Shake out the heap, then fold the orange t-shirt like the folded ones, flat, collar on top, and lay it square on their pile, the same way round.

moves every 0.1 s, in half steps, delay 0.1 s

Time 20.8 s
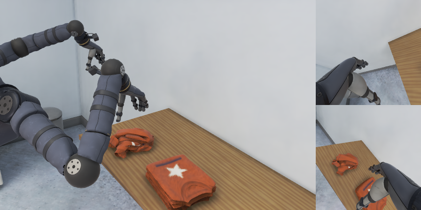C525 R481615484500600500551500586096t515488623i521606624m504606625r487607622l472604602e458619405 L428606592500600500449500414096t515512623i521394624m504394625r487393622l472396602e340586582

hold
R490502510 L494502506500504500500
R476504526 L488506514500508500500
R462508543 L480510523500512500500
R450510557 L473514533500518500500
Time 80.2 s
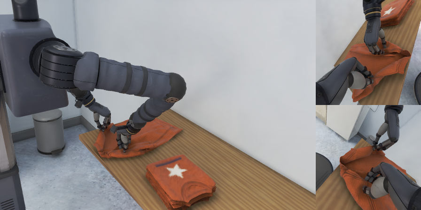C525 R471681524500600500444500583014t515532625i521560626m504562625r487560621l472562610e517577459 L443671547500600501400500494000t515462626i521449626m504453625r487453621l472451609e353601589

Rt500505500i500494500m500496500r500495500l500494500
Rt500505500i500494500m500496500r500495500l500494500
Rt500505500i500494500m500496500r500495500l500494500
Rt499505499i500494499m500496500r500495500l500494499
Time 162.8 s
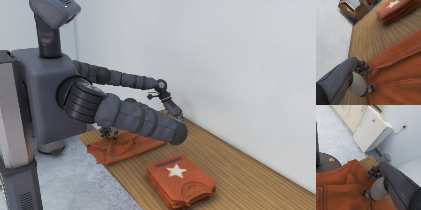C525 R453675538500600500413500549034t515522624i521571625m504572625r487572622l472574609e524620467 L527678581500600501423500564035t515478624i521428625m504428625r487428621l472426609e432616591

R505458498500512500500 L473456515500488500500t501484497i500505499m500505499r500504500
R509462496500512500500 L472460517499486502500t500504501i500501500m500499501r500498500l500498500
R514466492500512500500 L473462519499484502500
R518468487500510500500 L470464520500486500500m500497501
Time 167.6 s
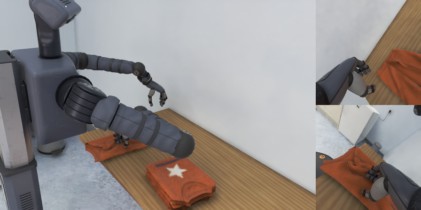C525 R467680532500600500429500571034t515522624i521571625m504571625r487572622l472574609e527623450 L508658598500600501402500478040t515480625i521426625m504426625r487425622l472423609e405606608

R472500526500496500500 L509504496500494500500
R474500522 L509506496500494500500
R478500520 L506506497500494500500
R484496516 L506504497500494500500
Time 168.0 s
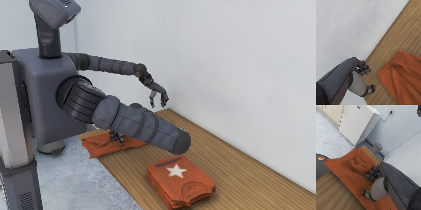C525 R462680537500600500428500569034t515522624i521571625m504571625r487571622l472574609e525624457 L509659598500600500403500474040t515480625i521426625m504426625r487425622l472423609e407607607

R488492514 L506504497500494500500
R492480514501502498500 L506506497500494500500
R494470510501504498500 L505506496500494500500
R496470507500504500500 L504504497
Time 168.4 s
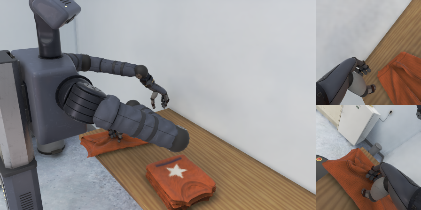C525 R460676540501600500429501570034t515522624i521571625m504571625r487572622l472574609e525624460 L511660597500600500405500469040t515480625i521426625m504426625r487425622l472423609e409608607

R498478503
R499488502 L501500498
L501500498
hold
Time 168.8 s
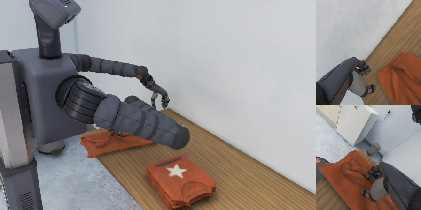C525 R460673541501600500429501571034t515522624i521571625m504571625r487572622l472574609e525622461 L511661597500600500405500469040t515480625i521426625m504426625r487425622l472423609e409608606

L500500500500498500500
hold
hold
R520488493500508500500t500497500i500503500m500503500r500503500l500503500
R541474484500516500500
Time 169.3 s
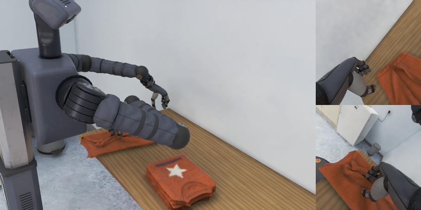C525 R460673540501600500430501571034t515522624i521571625m504572625r487572622l472574609e526622460 L511661597500600500405500468040t515480625i521426625m504426625r487425622l472423609e409608606

R560462478500524500500
R571458475500528500500
R575458480500530500500
R575462485500530500500
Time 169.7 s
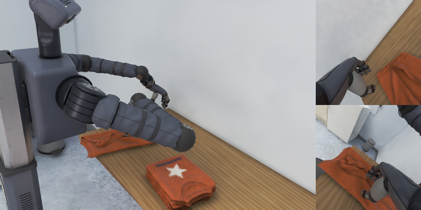C525 R473665536501600500444500583040t515519624i521574625m504574625r487574622l472576609e530616447 L511661597500600500405500468040t515480625i521426625m504426625r487425622l472423609e409608606

R572468490500530500500
R570472493500530500500
R567478499500530500500e508474470
R564486504500530500500e505480478
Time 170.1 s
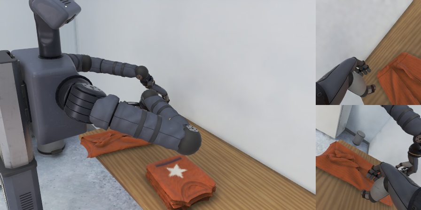C525 R489658534500600500465500594040t515519624i521574625m504574625r487574622l472576609e532611438 L511661597500600500405500468040t515480625i521426625m504426625r487425622l472423609e409608606

R560492508500530500500
R558498512500530500500
R557500518500530500500
R557500520500532500500
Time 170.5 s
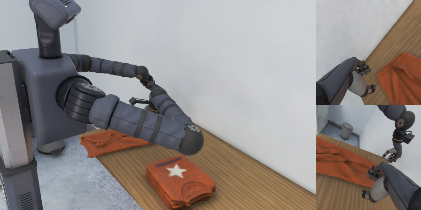C525 R502656536500600500487500599040t515519624i521574625m504574625r487574622l472576609e532610436 L511661597500600500405500468040t515480625i521426625m504426625r487425622l472423609e409608606

R559500526499532497500
R560502531499532497500
R561502539500532500500
R562504541500530500500
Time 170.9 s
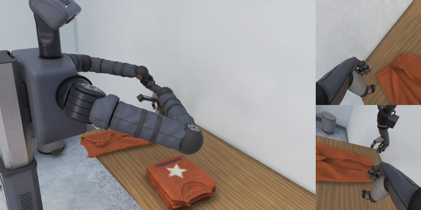C525 R515657542500600500511500599040t515519624i521574625m504574625r487574622l472576609e532611441 L511661597500600500405500468040t515480625i521426625m504426625r487425622l472423609e409608606

R560506545501530498500
R559506551501532498500
R556508556501532498500e495500554
R553510557501530498500
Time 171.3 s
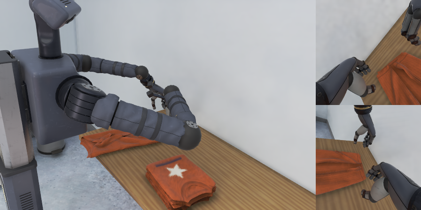C525 R528658552500600500534500594040t515519624i521574625m504574625r487574622l472576609e531612451 L511661597500600500405500468040t515480625i521426625m504426625r487425622l472423609e409608606

R543510549501524498500
R530508537501518498500
R516502520501510498500
hold
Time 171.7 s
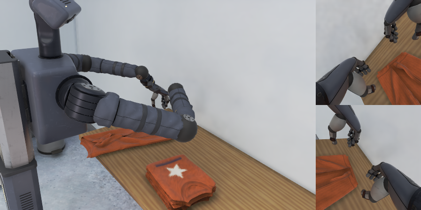C525 R537660562500600500549500587040t515519624i521574625m504574625r487574622l472576609e529613460 L511661597500600500405500468040t515480625i521426625m504426625r487425622l472423609e409608606

hold
hold
R498502499 L480492498500506500500t500495500i500505500m500505500r500504500l501505500
L459486495500512500500t500494499i500503500m500502500r500505500
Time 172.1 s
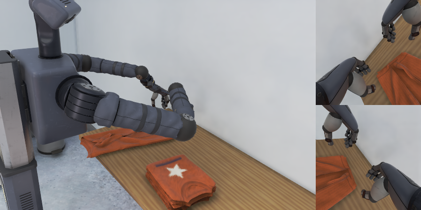C525 R537660562501600500549500587040t515519624i521574625m504574625r487574622l472576609e529613460 L511661597500600500405500469040t515480625i521426625m504426625r487425622l472424609e407608607

L440480492500514500500t501485497i500507499m500504499
L428476490500518500500t500496499i500502499l500501500e429480520
L423476487500520500500t500492498i500505499m500503499e424478517
L424480485500520500500t499506502i500499501m500501501e424478513
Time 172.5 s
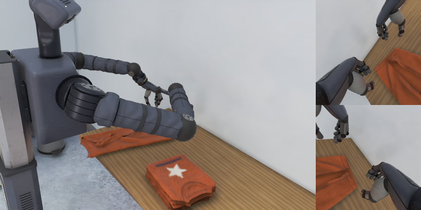C525 R537660562501600500549500587040t515519624i521574625m504574625r487574622l472576609e529613460 L497656595500600501402500480024t516470623i521432625m504430625r487430621l473428609e393604611

L426484481499520502500i500499501m500500501
L426486481499520502500
L425490479499520502500t500503500
L426494477499520502500
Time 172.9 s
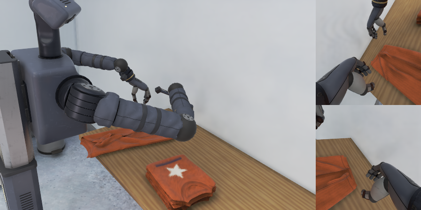C525 R537660562501600500549500587040t515519624i521574625m504574625r487574622l472576609e529613460 L481653591500600501400500495029t515475625i521431626m504431626r487430621l473428609e377601612

L427496475498518499500
L428498474498516499500
L429500472499516502500
L429502472499516502500
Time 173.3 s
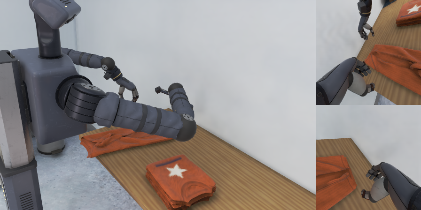C525 R537660562501600500549500587040t515519624i521574625m504574625r487574622l472576609e529613460 L465652586501600501400501508030t515476624i521431626m504431626r487430621l473428609e362598610

L428502469499516502500
L427504466499516502500
L429504463500516500500
L432504462499516502500
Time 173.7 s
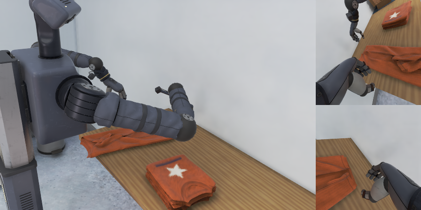C525 R537660562501600500549500587040t515519624i521574625m504574625r487574622l472576609e529613460 L449652579500600501402500520030t515476624i521431626m504431626r487430621l473428609e348593605

L446504470499514502500
L462504479499510502500
L479502488
hold
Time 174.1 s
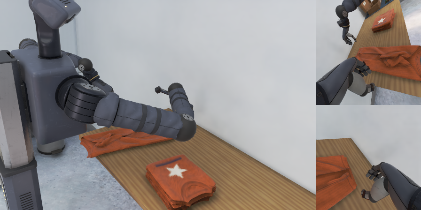C525 R537660562501600500549500587040t515519624i521574625m504574625r487574622l472576609e529613460 L439653573500600501404500529030t515476624i521431626m504431626r487430621l473428609e340590601

hold
hold
R484494487500496500500t500509500i500493500m500492500r500492500l500491500
R468486471500490500500t500513500i500489500m500488500r500488500l500487500
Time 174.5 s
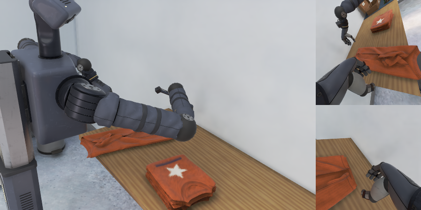C525 R537660562501600500549500587040t515519624i521574625m504574625r487574622l472576609e529613459 L438653573500600500404500529030t515476624i521431626m504431626r487430621l473428609e340590601

R454482459500484500500t500512500i500489500m500488500r500488500l501488500
R444480453500482500500t500511500i500489500m500489500r500489500l501494500
R437482449499482502500t500503499i500499500m500499500r500496500l500497500e509490455
R436484451499480502500t501513496i500493498m500496498r500496500l500496500e508488456
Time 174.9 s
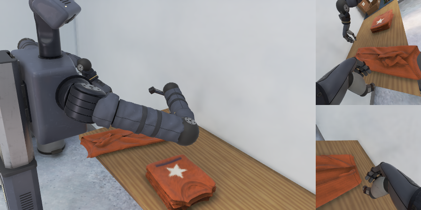C525 R526656553501600500538499592012t515534624i521561625m504560626r487560622l473563609e531612449 L438653573500600500404500529030t515476624i521431626m504431626r487430621l473428609e340590601

R437486453499480502500t500501500i500499500m500499500
R435488452499480502500t501511497i500493499m500495499 L500500500
R435490452499480502500t502517493i499490497m500493498
R434494454500480500500t500497501i500501500m501500500
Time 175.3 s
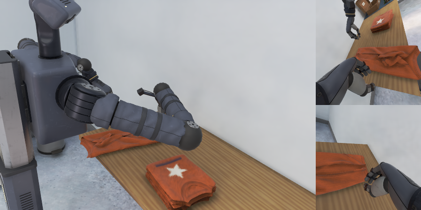C525 R512653542501600500524499597000t516542622i521556624m504557625r487558622l472560609e532611441 L438653573500600500404500529030t515476624i521431626m504431626r487430621l473428609e340590601

R432498458500480500500t500503499i500498499m500499500
R432500458497480501500t500491504i501501501m500503502
R431502459497478501500t500498501m500500501e500500484
R430502461500478500500t501505498i500497499m500498499e501498487
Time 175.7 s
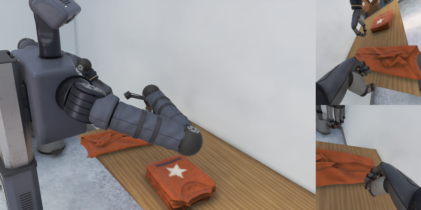C525 R497653533501600500509500600000t515541623i521556625m504556625r487557622l472559609e531612436 L438653573500600500404499529030t515476624i521431626m504431626r487430621l473428609e340590601

R429504463500478500500t500497501i500500501m500501500
R429504463499480502500m500501500
R428508465499480502500i500502501
R429508467499480502500
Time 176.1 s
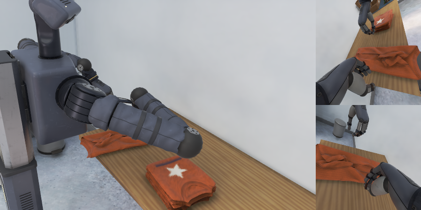C525 R482654525501600500494500600003t515539624i521556626m504557625r487557622l472559609e531614436 L438653573500600500404499529030t515476624i521431626m504431626r487430621l473428609e340590601

R439508473499482502500
R456508480500486500500
R478504490
hold
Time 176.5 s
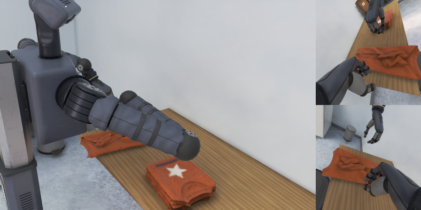C525 R470655520501600500482500598005t515537624i521557626m504557625r487557622l472559609e530617437 L438653573500600500404500529030t515476624i521431626m504431626r487430621l473428609e340590601

R500500500
hold
Lt500496500i500505500m500505500r500504500l500504500
R494504503500496500500 L498506492500508500500t500488500i500512500m500512500r500512500l500512500
R485508506500494500500 L498512483500516500500l500512500
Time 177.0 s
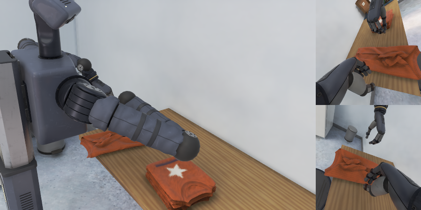C525 R469656520501600500481500598005t515537624i521557626m504557625r487557622l472559609e530617438 L438653572500600500405499531022t515472624i521436626m504435626r487434622l472432609e340591601

R480514507500492500500 L497520476500524500500t500496500i500506500m500506500r500505500l500505500
R479518509500488500500 L498524471500528500500t500496500i500503500m500503500r500503500l500503500
R476520510500488500500 L496526470500530500500t501497499i500503499m500502499
R475522509500488500500 L498528471500530500500t500498500i500501500m500501500
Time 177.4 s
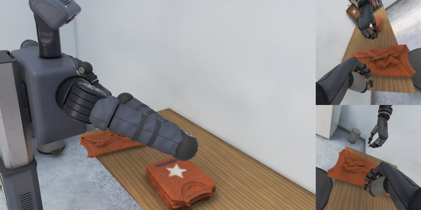C525 R465659522501600500473500596005t515537624i521557626m504557625r487557622l472559609e529620442 L438658566500600501413499549007t515465624i521443626m504443626r487442622l472440609e344593603

R477524508500488500500 L497530473500530500500t500499500
R479526509500488500500 L497530473500532500500i500499500
R478526506500488500500 L497530473500532500500e527512513
R479528504500488500500 L497530473498530499500
